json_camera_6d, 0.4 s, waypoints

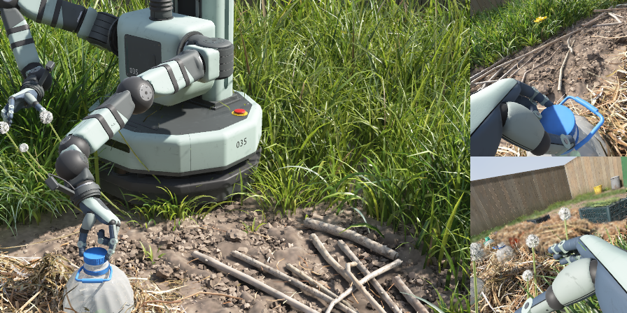R -539 -106 1964, 50 63 -59, -81 11 -58, 81, tips 13 -10 103, 18 89 104, 3 90 105, -11 90 102. L -284 199 1548, -15 97 -19, -97 -11 22, 29, tips 13 -9 105, 14 -65 105, 6 -37 60, -8 -34 54. Camera 1013, 2 -92 -40
{"right": {"position": [-0.539, -0.106, 1.964], "rotation": [0.298, -0.769, -0.565, -0.810, 0.109, -0.576], "gripper": 0.081, "thumb": [0.013, -0.010, 0.103], "index": [0.018, 0.089, 0.104], "middle": [0.003, 0.090, 0.105], "ring": [-0.011, 0.090, 0.102]}, "left": {"position": [-0.284, 0.199, 1.548], "rotation": [-0.194, -0.218, -0.957, -0.970, -0.106, 0.220], "gripper": 0.029, "thumb": [0.013, -0.009, 0.105], "index": [0.014, -0.065, 0.105], "middle": [0.006, -0.037, 0.060], "ring": [-0.008, -0.034, 0.054]}}

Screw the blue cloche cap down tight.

{"right": {"position": [-0.539, -0.106, 1.964], "rotation": [0.299, -0.769, -0.565, -0.810, 0.108, -0.576], "gripper": 0.081, "thumb": [0.013, -0.010, 0.103], "index": [0.018, 0.089, 0.104], "middle": [0.003, 0.090, 0.105], "ring": [-0.011, 0.090, 0.102]}, "left": {"position": [-0.282, 0.204, 1.552], "rotation": [-0.212, -0.223, -0.952, -0.963, -0.118, 0.242], "gripper": 0.013, "thumb": [0.016, -0.045, 0.094], "index": [0.018, -0.029, 0.091], "middle": [0.006, -0.037, 0.056], "ring": [-0.008, -0.034, 0.051]}}
